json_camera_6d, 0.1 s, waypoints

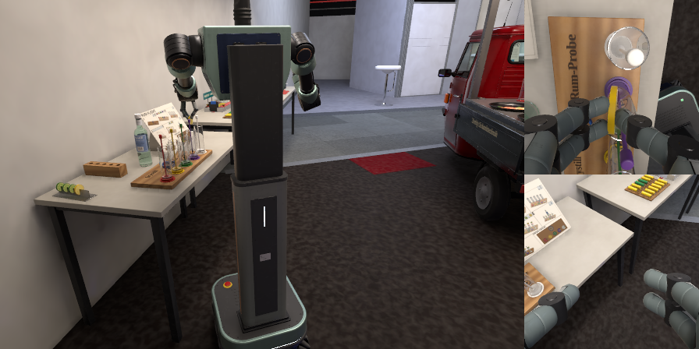R 29 -582 1770, -37 35 86, 86 -21 46, 57, tips 0 -38 145, 12 37 146, -12 36 146. L -416 -335 1812, 2 93 38, 97 7 -22, 2, tips 0 10 145, 12 -9 146, -12 -9 146. Base. Camera 1430, -2 -93 -38
{"right": {"position": [0.029, -0.582, 1.770], "rotation": [-0.338, -0.913, 0.229, 0.865, -0.206, 0.458], "gripper": 0.057, "thumb": [0.000, -0.038, 0.145], "index": [0.012, 0.037, 0.146], "middle": [-0.012, 0.036, 0.146]}, "left": {"position": [-0.416, -0.335, 1.812], "rotation": [0.233, -0.369, 0.900, 0.972, 0.070, -0.223], "gripper": 0.002, "thumb": [0.000, 0.010, 0.145], "index": [0.012, -0.009, 0.146], "middle": [-0.012, -0.009, 0.146]}, "base": [0.000, 0.000, 0.000]}

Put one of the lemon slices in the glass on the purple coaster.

{"right": {"position": [0.028, -0.582, 1.769], "rotation": [-0.340, -0.912, 0.228, 0.864, -0.207, 0.458], "gripper": 0.058, "thumb": [0.000, -0.038, 0.145], "index": [0.012, 0.037, 0.146], "middle": [-0.012, 0.037, 0.146]}, "left": {"position": [-0.401, -0.321, 1.807], "rotation": [0.203, -0.374, 0.905, 0.979, 0.059, -0.196], "gripper": 0.000, "thumb": [0.000, 0.005, 0.143], "index": [0.012, -0.005, 0.145], "middle": [-0.012, -0.005, 0.145]}, "base": [0.000, 0.000, 0.000]}
